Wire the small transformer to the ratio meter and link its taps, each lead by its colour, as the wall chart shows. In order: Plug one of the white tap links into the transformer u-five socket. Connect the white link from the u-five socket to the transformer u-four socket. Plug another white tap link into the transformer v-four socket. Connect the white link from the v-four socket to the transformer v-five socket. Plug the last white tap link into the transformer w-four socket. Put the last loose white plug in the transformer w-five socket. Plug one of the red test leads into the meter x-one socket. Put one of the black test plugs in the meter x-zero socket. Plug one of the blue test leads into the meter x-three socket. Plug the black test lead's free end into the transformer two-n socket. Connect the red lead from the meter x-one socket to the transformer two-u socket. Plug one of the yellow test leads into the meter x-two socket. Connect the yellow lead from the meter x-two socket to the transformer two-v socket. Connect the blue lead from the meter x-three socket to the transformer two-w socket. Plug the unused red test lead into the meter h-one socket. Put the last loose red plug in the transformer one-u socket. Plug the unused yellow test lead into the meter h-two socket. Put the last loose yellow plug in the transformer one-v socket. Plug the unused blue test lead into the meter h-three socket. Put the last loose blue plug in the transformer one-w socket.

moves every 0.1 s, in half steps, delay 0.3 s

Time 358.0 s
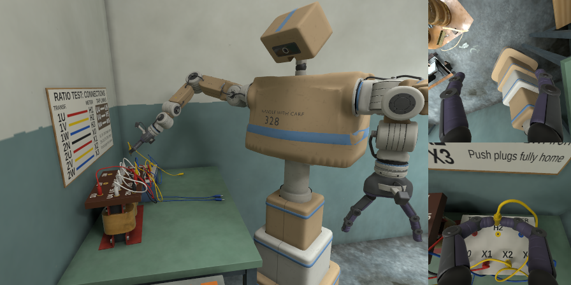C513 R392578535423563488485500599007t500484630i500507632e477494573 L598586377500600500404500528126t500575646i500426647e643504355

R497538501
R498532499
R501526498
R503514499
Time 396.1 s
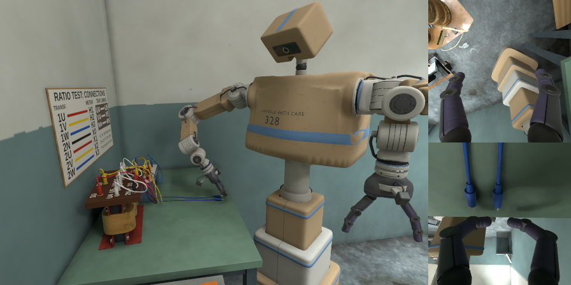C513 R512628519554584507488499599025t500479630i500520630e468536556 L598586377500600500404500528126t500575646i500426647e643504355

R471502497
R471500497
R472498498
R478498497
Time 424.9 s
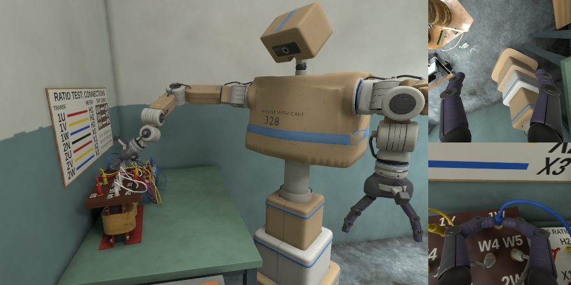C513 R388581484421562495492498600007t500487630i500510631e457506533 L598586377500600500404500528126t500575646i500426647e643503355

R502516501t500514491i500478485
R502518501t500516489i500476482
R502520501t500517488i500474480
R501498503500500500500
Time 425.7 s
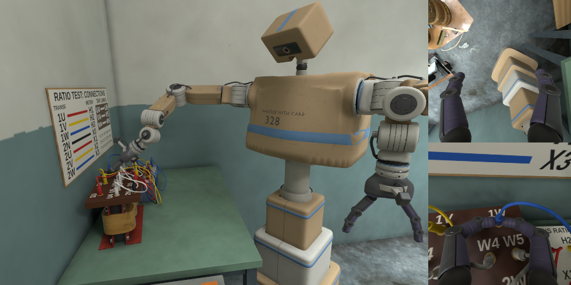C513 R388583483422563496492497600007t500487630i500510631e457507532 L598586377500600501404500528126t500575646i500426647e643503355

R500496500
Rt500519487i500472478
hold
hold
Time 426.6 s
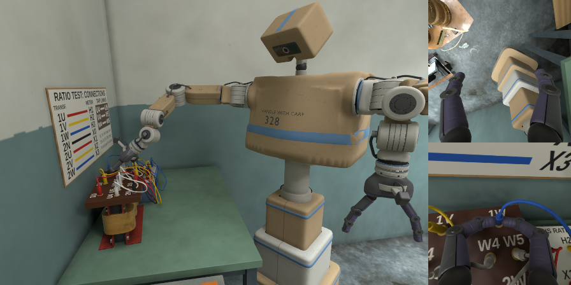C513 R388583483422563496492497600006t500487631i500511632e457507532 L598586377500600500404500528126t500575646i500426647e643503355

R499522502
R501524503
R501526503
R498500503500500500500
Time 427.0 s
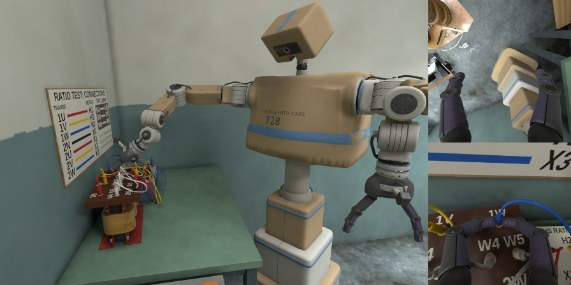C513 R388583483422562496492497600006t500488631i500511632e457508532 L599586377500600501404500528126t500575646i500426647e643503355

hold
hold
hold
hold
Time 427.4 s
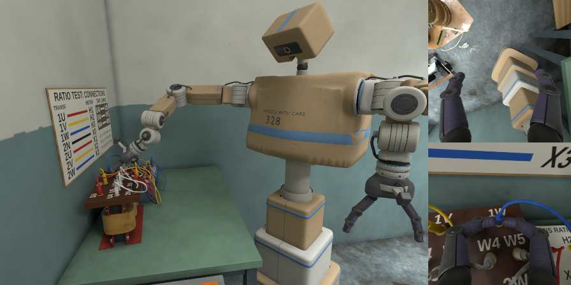C513 R388584483423563496492496600006t500487631i500511632e456508531 L599586377500600501404500528126t500575646i500426647e643503355

R499500502
R499498502
hold
hold
R502498501500500500500
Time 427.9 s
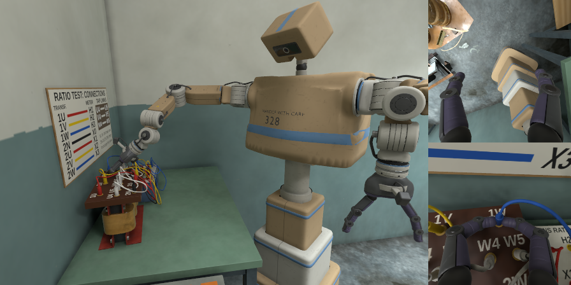C513 R388584483423563497492496600006t500488631i500511632e456508531 L598586377500600500404500528126t500575646i500426647e643503355

hold
hold
R501498503
Rt500517487i500473479
Rt500509493i500484488
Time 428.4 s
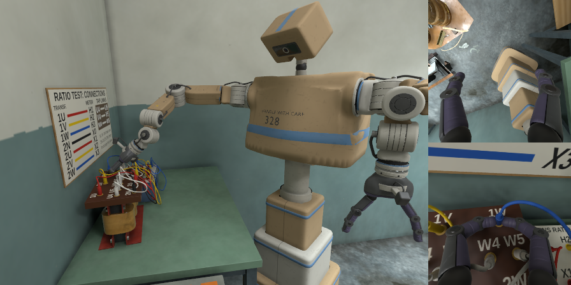C513 R388584483423564497492495600006t500488631i500511632e456507531 L598586377500600500404500528126t500575646i500426647e643503355

Rt500497499i500501496
Rt500492499i500510498
Rt500491499i500512499
Rt500493500i500511501
Rt500498500i500508501
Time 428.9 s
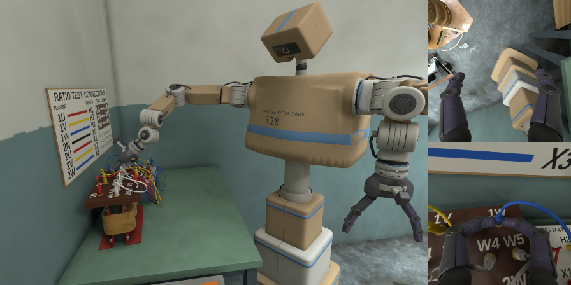C513 R388583483423564497492495600012t500484630i500512629e456507531 L598586377500600500404500528126t500575646i500426647e643503355

hold
hold
Ri500500501
R503498502i500499500
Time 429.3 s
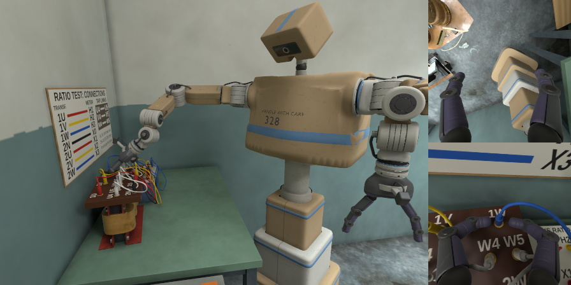C513 R388583483423564497492495600029t500478630i500524630e456507531 L598586377500600501404500528126t500575646i500426647e643503355

R506494502498500503500i500497500
R508484503495500504500
R512468503i500497500
R516450501i500497500
R518434498i500498500
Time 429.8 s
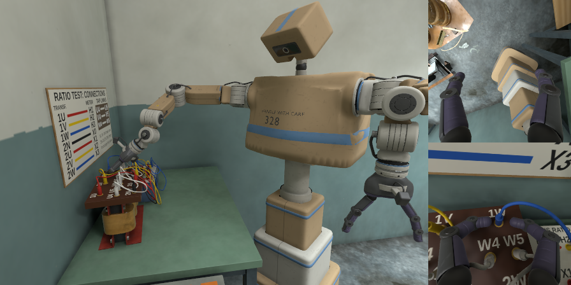C513 R388583483423563497492496600029t500479630i500524631e457507531 L598586377500600500404500528126t500575646i500426647e643503355

R516430491500498500500
R513432475500496500500
R512448457498494499500
R515464435498492496500
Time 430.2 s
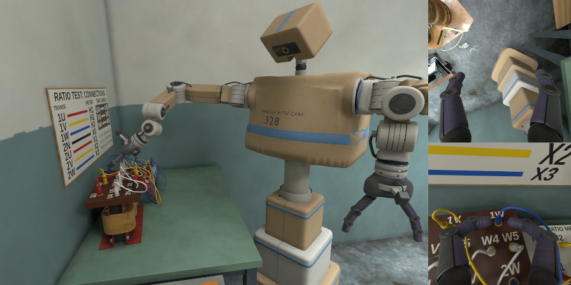C513 R391574484422562495492498600025t500479630i500521631e457504535 L598586377500600500404500528126t500575646i500426647e643503355

R517482426498490496500
R517496426497488498500
R516510438497490498500
R514524459498492499500
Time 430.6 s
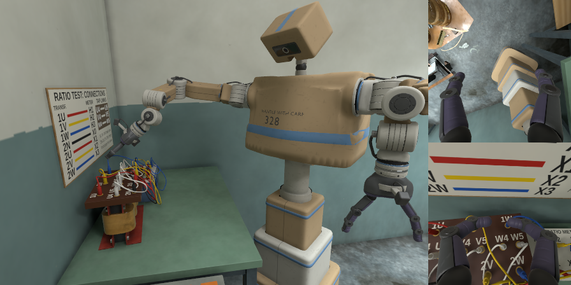C513 R393563475423563491487499599025t500479630i500521631e457499531 L598586377500600500404500528126t500575646i500426647e643503355

R510536475
R506544492
R503546499
R502544501
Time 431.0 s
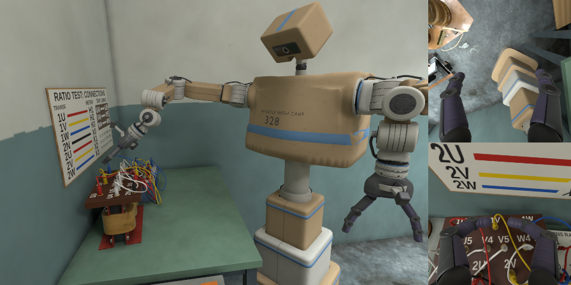C513 R396566461425564485481501598025t500479630i500520631e457500523 L598586377500600500404500528126t500575646i500426647e643503355

R497536501
R493528500
R491522499
R493516500
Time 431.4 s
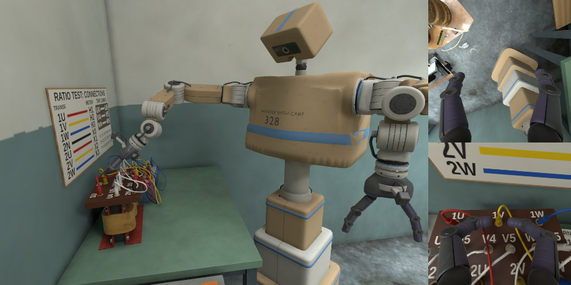C513 R397576460425564484480501598025t500479630i500520631e457505520 L598586377500600500404500528126t500575646i500426647e643503355

R494510501
R497506501
R499502502
R501500503t500501500
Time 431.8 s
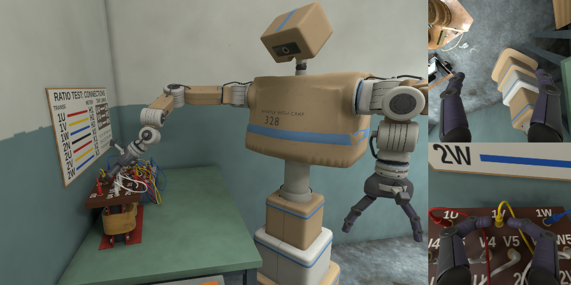C513 R395581459425564484480501598025t500479630i500520631e456508519 L598586377500600500404500528126t500575646i500426647e643503355

hold
hold
Rt500504500i500496500
Rt500505500i500495500
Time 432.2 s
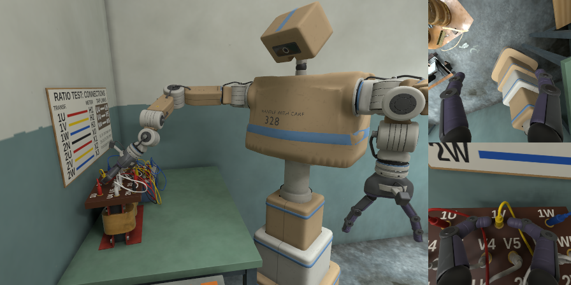C513 R394583459425564484480501598025t500478630i500520631e456508518 L598586377500600500404500528126t500575646i500426647e643503355

Ri500495500
Rt500503500i500495500
Rt500503500i500495500
Rt500503500i500495500
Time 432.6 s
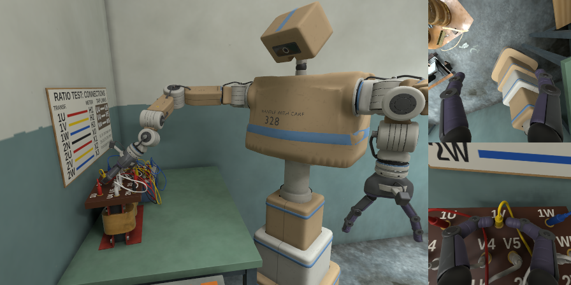C513 R394583459425564484480501598018t500482630i500517631e456508518 L598586377500600500404500528126t500575646i500426647e643503355

Rt500504500i500495500
Rt500501499i500497499
Rt500508495i500487492
Rt500515490i500478484
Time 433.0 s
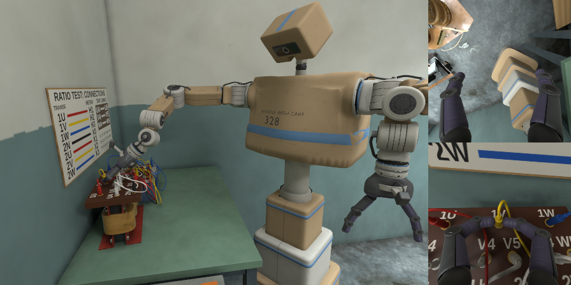C513 R394583459425564484480501598010t500485631i500512631e456508518 L598586377500600500404500528126t500575646i500426647e643503355

Rt500518488i500475481
Ri500475481
Ri500474481
hold
Rt500517488
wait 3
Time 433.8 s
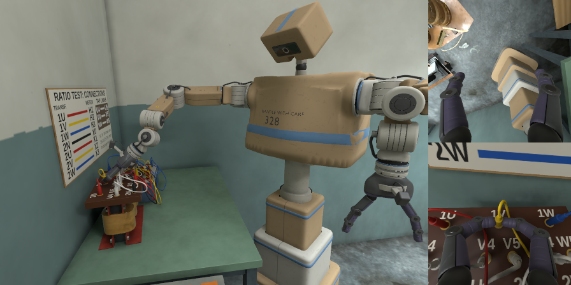C513 R394583459425564484480501598007t500487630i500510631e456508518 L598586377500600500404500528126t500575646i500426647e643503355

R502498501
R502502501
R502506501
R502510501
R502514501
R502516501
R502518501
R502522501
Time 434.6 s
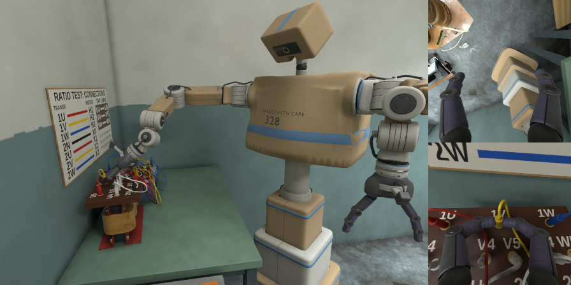C513 R394583459425564484480501598007t500487630i500511631e456509518 L599586377500600500404500528126t500575646i500426647e643503355

R499498502500500500500
hold
R499498502
hold
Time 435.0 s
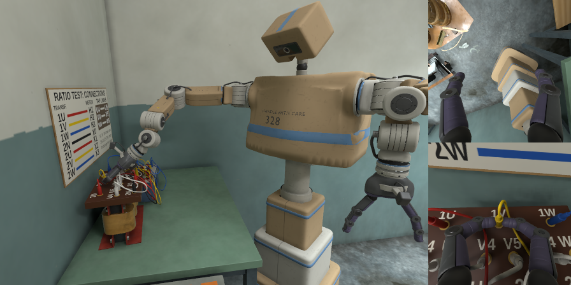C513 R394583459424563484480501598007t500487629i500511630e457509518 L599586377500600501404500528126t500575646i500426647e643503355

hold
hold
hold
hold
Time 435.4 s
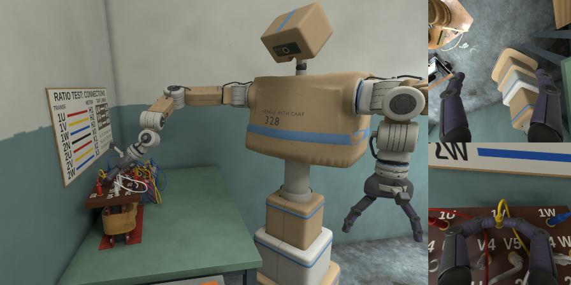C513 R394583459425564484480501598007t500487630i500511631e456509518 L598586377500600501404500528126t500575646i500426647e643503355

Rt500515490i500476482
Rt500506495i500488491
Rt500496499i500504498
Rt500492501i500510500
Rt500491502i500511501
Rt500493502i500509502
Rt500496501i500505501
Rt500498500
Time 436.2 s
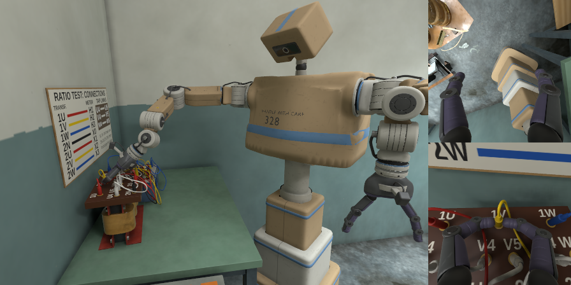C513 R393583459425564484480501598018t500482629i500516630e456509518 L598586377500600501404500528126t500575646i500426647e643503355

hold
hold
R503494502t500502499
R508488503
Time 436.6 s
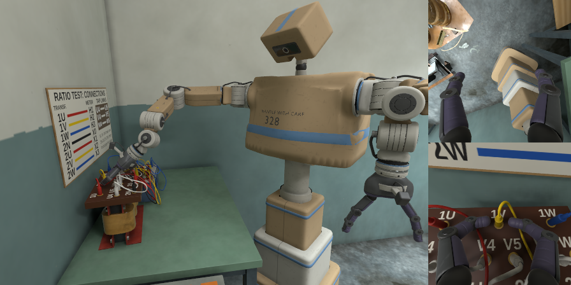C513 R394583459425564484480501598029t500476630i500522631e456509518 L598586377500600500404500528126t500575646i500426647e643503355

R511478505t500502500i500499500
R514464505
R517446504
R517430504i500499500
R520422506
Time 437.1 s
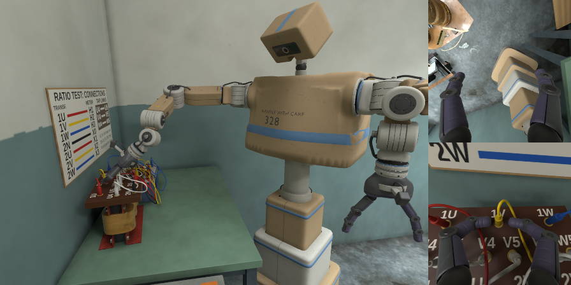C513 R395582459425564484480501598027t500478630i500522631e456508519 L598586377500600500404500528126t500575646i500426647e643503355

R530418509501502496500
R547424513502502494500
R565434518501502491500e510448500
R580450521502504487500e516434494
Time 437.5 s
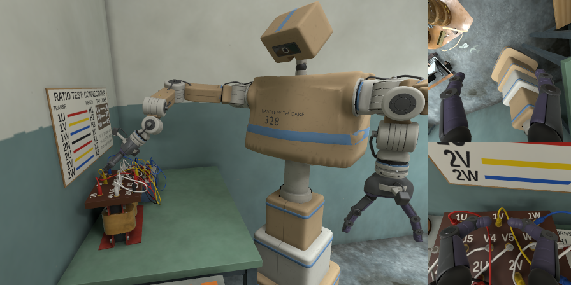C513 R398569460424563484480501598026t500478630i500521631e457502522 L598586377500600500404500528126t500575646i500426647e643503355

R594466526504506481500e521428488
R601482530506508477500e523430487
R605492534505508475500e530428489
R600506535506508473500e531436490
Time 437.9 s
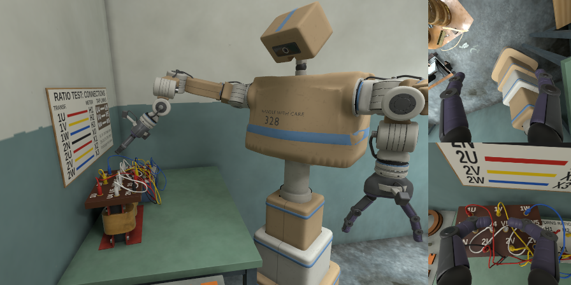C513 R413555464429569485481503598026t500479630i500521631e460487524 L598586377500600501404500528126t500575646i500426647e643503355

R600514535506508470500e532440493
R594522536505508467500e524458497
R592530536505508467500e512480503
R584534536505508467500e501500506
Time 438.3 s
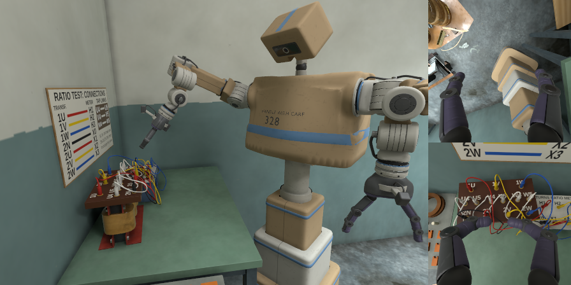C513 R432554470440579489485503599026t500479630i500521631e465476524 L598586377500600501404500528126t500575646i500426647e643503355

R579534533504508469500
R572530530505506472500
R558524525504506476500
R541518518502504482500
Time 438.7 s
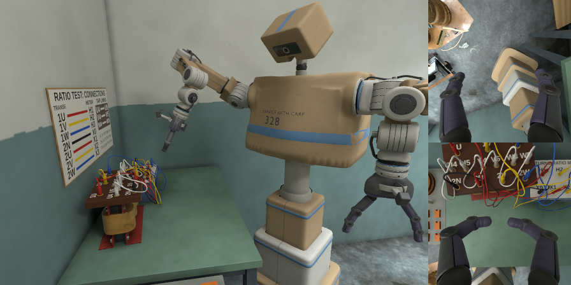C513 R451560477458590494491502600026t500479630i500521631e468471525 L598586377500600501404500528126t500575646i500426647e643503355

R524510511
R513504506
R506500502501500498500
hold
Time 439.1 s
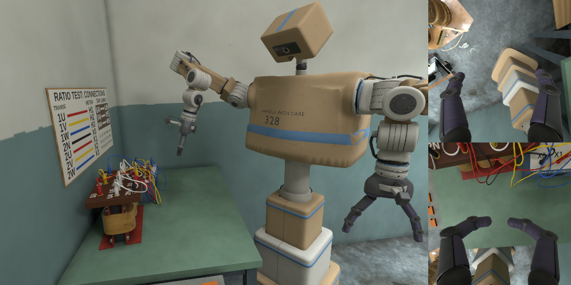C513 R464566482472596498495501600026t500479630i500521631e466473527 L598586377500600501404500528126t500575646i500426647e643503355

hold
hold
hold
hold
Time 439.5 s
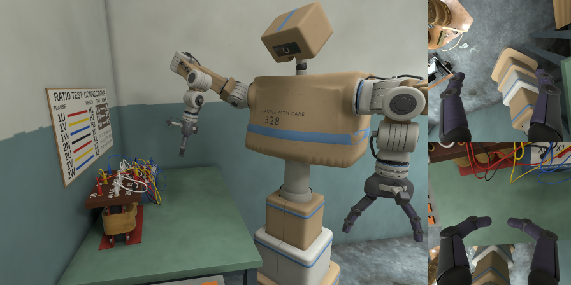C513 R465567483474597499495500600026t500479630i500521631e466473526 L598586377500600501404500528126t500575646i500426647e643503355

hold
hold
hold
hold
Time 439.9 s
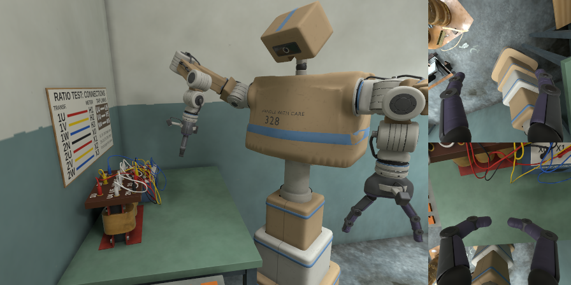C513 R465567483474597499495500600026t500479630i500521631e466473526 L598586377500600500404500528126t500575646i500426647e643503355

hold
hold
hold
hold
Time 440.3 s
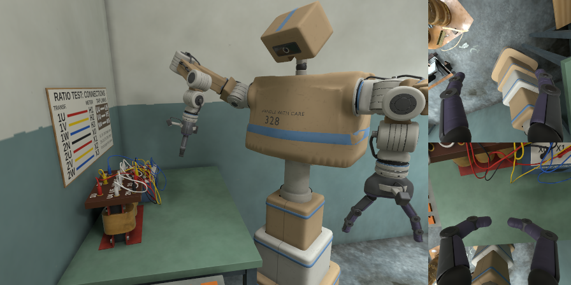C513 R465567483474597499495500600026t500479630i500521631e466473526 L598586377500600500404500528126t500575646i500426647e643503355

done
